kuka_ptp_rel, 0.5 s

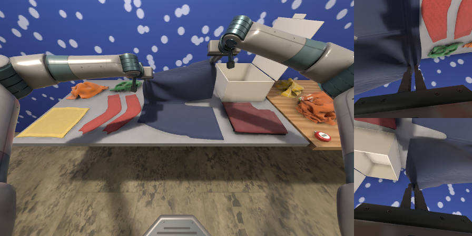R joints 102 37 -84 96 53 -74 62, 828 -198 296, 82 0 -58, -1 100 0, 10. L joints 104 36 -103 101 46 -64 79, 825 184 192, 82 0 -58, 0 100 0, 11. Torso joints 557. Base. Head 0 43. Camera 139 0 507, 73 0 -68, 0 -100 0

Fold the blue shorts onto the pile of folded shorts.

R: PTP_REL {A1 0.35, A2 -0.15, A3 -1.36, A4 -0.64, A5 0.05, A6 1.22, A7 0.36}
R: GRIP(5.3)
L: PTP_REL {A1 -0.48, A2 -0.29, A3 -0.08, A4 -0.81, A5 -0.34, A6 0.53, A7 -0.11}
L: GRIP(6.0)
